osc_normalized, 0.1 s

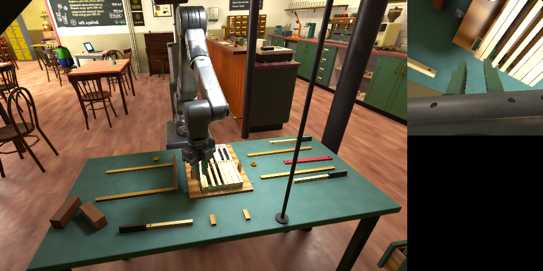R 564 2 851, 4 3 -100, -58 82 0, 24. Base. Camera 1131 -67 1323, -86 13 -49, 16 99 -3

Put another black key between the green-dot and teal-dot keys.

[0.074, -0.098, 0.001, -0.004, 0.008, 0.163, 0.56, 0.000, 0.000, 0.000]
